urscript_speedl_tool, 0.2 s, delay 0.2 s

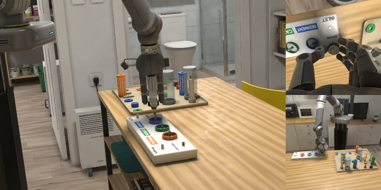R 5 442 1638, 1 100 9, -1 -9 100, 35, tips 0 -29 176, 30 22 177, 0 30 179, -30 22 177. Base. Camera 534, -2 25 97, 100 7 0

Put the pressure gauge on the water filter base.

speedl(in_tool([0.000, -0.001, 0.040, 0.00, 0.00, 0.00]), a=5)
rq_move(220)
set_thumb([0.000, -0.005, 0.000])
set_index([0.000, 0.005, 0.000])
set_middle([0.000, 0.005, 0.000])
set_ring([0.000, 0.005, 0.000])
set_base([0.000, 0.000, 0.00])
